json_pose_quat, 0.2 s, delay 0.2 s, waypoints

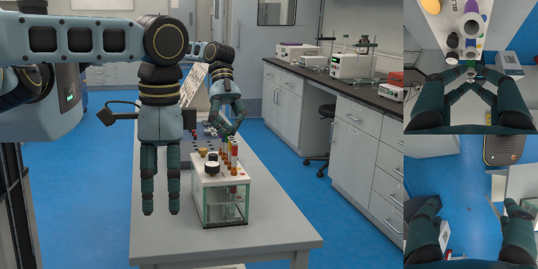R 350 -383 279, 0 0 -100, 0 100 0, 112, tips 19 -66 131, 19 66 131, -19 66 131, -19 -66 131. L 510 16 239, 7 -58 -81, 99 12 0, 10, tips 19 13 130, 19 -13 130, -19 -7 128, -19 7 128. Base. Camera 375 -918 540, 6 95 -32, 100 -7 0
{"right": {"position": [0.350, -0.383, 0.279], "rotation": [0.001, 0.000, -1.000, -0.001], "gripper": 0.112, "thumb": [0.019, -0.066, 0.131], "index": [0.019, 0.066, 0.131], "middle": [-0.019, 0.066, 0.131], "ring": [-0.019, -0.066, 0.131]}, "left": {"position": [0.510, 0.016, 0.239], "rotation": [0.231, 0.632, 0.711, -0.204], "gripper": 0.010, "thumb": [0.019, 0.013, 0.130], "index": [0.019, -0.013, 0.130], "middle": [-0.019, -0.007, 0.128], "ring": [-0.019, 0.007, 0.128]}, "base": [0.000, 0.000, 0.000]}

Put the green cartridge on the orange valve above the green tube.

{"right": {"position": [0.349, -0.383, 0.279], "rotation": [0.000, 0.000, -1.000, -0.001]}, "left": {"position": [0.510, 0.016, 0.231], "gripper": 0.000, "thumb": [0.019, 0.007, 0.129], "index": [0.019, -0.005, 0.127], "middle": [-0.019, -0.005, 0.127], "ring": [-0.019, 0.004, 0.127]}, "base": [0.000, -0.001, 0.000]}
